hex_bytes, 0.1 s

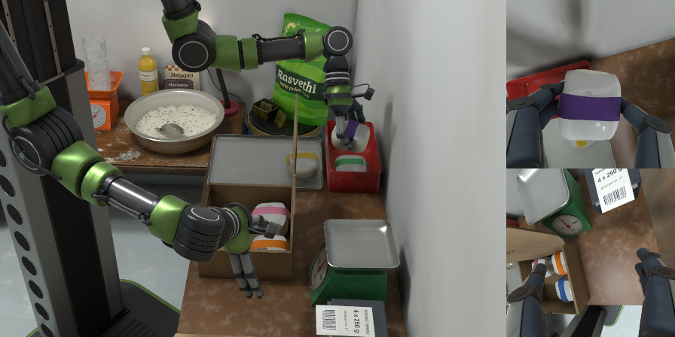R 16 911 932, 41 88 24, -20 35 -91, 126, tips 0 -75 146, 12 74 147, -12 74 147. L 253 914 1373, 35 94 -4, -38 10 -92, 58, tips 0 36 145, 12 -39 147, -12 -38 147. Base. Camera 1098, 0 60 80, 100 0 0

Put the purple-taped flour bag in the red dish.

8008008008008008000008008008008008008008008008007A86E384584080676EA7E800800800800800800800800800800800800
